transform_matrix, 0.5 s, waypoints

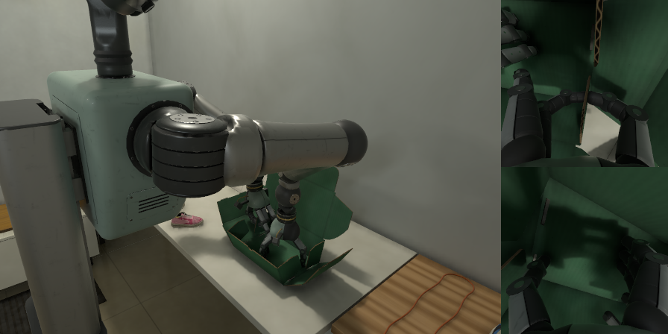R 502 -32 19, 1 1 -100, -51 86 1, 109, tips 0 -64 144, 23 63 146, 0 62 146, -23 61 146. L 536 127 44, 6 -15 -99, 0 99 -15, 0, tips 0 12 128, 23 -87 141, 0 -4 130, -23 -90 139. Base. Camera -161 -653 702, 59 71 -38, 78 -63 2
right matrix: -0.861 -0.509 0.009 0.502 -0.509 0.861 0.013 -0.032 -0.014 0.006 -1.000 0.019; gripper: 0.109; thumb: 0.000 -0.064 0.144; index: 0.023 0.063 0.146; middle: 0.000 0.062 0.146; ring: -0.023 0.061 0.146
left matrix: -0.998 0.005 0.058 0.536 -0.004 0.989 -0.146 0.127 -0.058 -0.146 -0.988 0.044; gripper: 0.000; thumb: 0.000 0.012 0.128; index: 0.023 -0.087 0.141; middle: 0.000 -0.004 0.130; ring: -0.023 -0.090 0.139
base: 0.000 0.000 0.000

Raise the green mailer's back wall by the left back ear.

right matrix: -0.865 -0.502 0.009 0.499 -0.502 0.865 -0.001 -0.035 -0.007 -0.005 -1.000 0.005; gripper: 0.094; thumb: 0.000 -0.056 0.146; index: 0.023 0.059 0.148; middle: 0.000 0.059 0.147; ring: -0.023 0.058 0.147
left matrix: -0.999 0.004 0.051 0.533 -0.004 0.989 -0.149 0.127 -0.051 -0.149 -0.988 0.032; thumb: 0.000 -0.003 0.118; index: 0.023 -0.089 0.140; middle: 0.000 0.017 0.113; ring: -0.023 -0.090 0.140
base: 0.000 0.000 -0.001
